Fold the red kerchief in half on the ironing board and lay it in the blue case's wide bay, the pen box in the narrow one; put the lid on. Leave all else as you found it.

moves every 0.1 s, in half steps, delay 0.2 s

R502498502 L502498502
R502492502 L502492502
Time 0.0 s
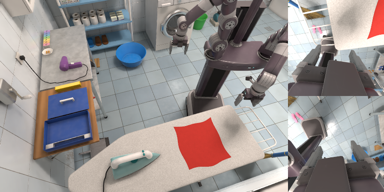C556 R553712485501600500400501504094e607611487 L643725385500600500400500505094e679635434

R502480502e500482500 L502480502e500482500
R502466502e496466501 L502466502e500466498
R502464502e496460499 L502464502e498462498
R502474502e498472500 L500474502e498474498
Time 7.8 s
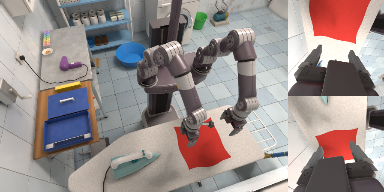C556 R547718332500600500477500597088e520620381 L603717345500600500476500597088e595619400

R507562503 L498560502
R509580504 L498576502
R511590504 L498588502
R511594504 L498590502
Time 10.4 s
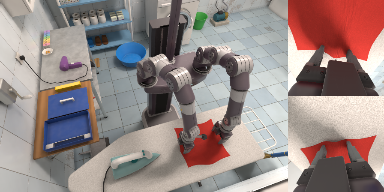C556 R549756332500600501477499597068e530642365 L603755346500600500476500597074e597640382

R492506500 L494504499500502500490
R494504499498500500490 L494504499500500500491
R492504500498500500490
R494504499500498500493 L494502501500500500492
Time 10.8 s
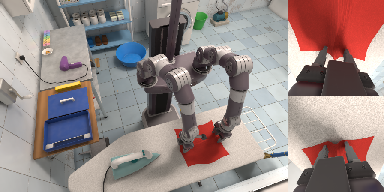C556 R549756332500600501477499597055e529641365 L602755345500600500477500597054e597640382

R494502499
R496500499498500500490 L496500501500500500490
R496498499498500500490 L496498501
R496498501500500500490 L498496500500500500490
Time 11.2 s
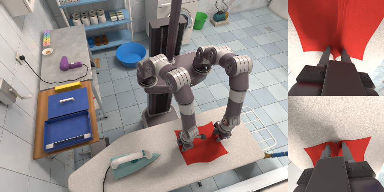C556 R548756332500600501476499597038e529641365 L601755345500600500477500597038e597640382

R498496500500500500490 L498494502500500500490
R498494502498500500491 L498494502500500500491
R498494502498500500491 L498494502500500500482
R498496502500500500490
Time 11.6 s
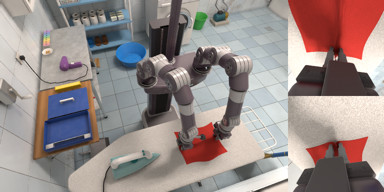C556 R548756331500600501477500597018e528641365 L601755345500600500477500597018e596639382

hold
R500498502
L500498502
hold
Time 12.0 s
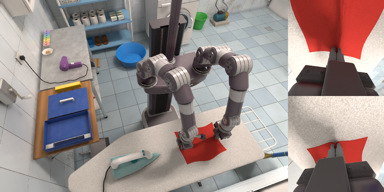C556 R548755331500600500477500597006e528640366 L601754345500600500477500597006e596639382

hold
hold
R498498502
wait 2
R500478500498500502500 L500480498498500498500
R501458496495500503500 L501458494497500495500
R502436491493500504500 L502436491494500493500
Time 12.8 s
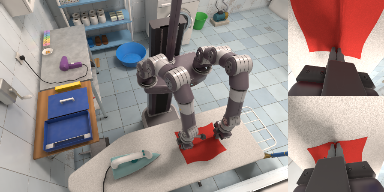C556 R548755332500600500477500597006e528640366 L601754345500600500477500597006e596639382

R502422489491500504500 L503420487494500491500
R503414485491500506500 L503414485494500491500
R503414487491500506500 L503414487494500491500
R500422498491500506500 L501424496494502491500
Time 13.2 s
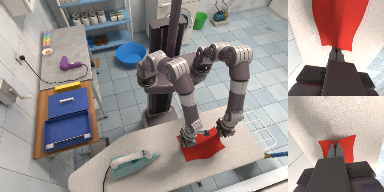C556 R548741329497600494476505597006e527632371 L602740342506600496477505597006e594631388

R497440513491500506500 L496440511496502491500
R492484539497500505500 L490486537501500494500
R486528558503500503500 L484530559504500499500
R484554565505500503500 L484554567506500501500
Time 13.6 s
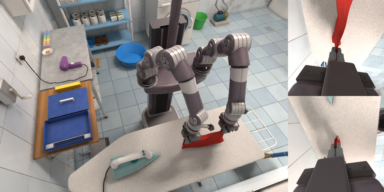C556 R548727330493599488476510597006e524623379 L602726343512599492478511597006e592622397

R486560565506500501500 L484558565507498503500
R485560561508500500500 L485558561507498503500
R484560559508502500500 L485560561507500503500
R487558554506502501500 L485558554507500503500
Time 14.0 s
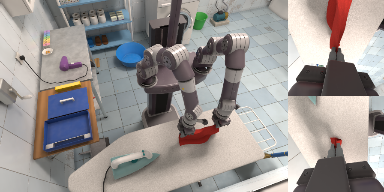C556 R545738343491599492476506597006e526624381 L598737356511599497477506597006e590622397

R490554547504500501500 L488554548
R492544537504500501500 L490542539504500501500
R492534528504500501516 L492532530504500501516
R495516522 L494516520
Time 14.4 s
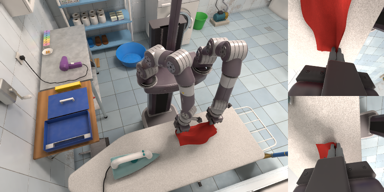C556 R542750354490599496477501597006e530629380 L596750367510600501477502597006e589627392

R496502517500500498526 L495502515500500500526
R496490517501500494500 L496490517499500504500
R496484517502500491500 L496484517498500509500
R498488511503500493500 L498488511498500509500
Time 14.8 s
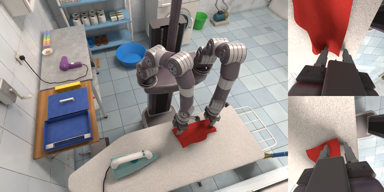C556 R541753358491600498477500597048e531631379 L595753371509600502477500597048e589630391

hold
R498498500
hold
L498498502
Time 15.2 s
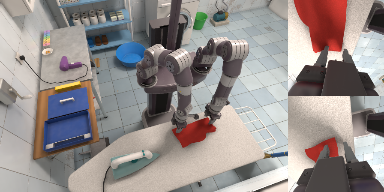C556 R541752360495600499477500597048e529629380 L594751373504600501477500597048e591627393

hold
hold
hold
R502508491499500496497 L493508506498500502497
R502518483500500492500 L490516510499500504500
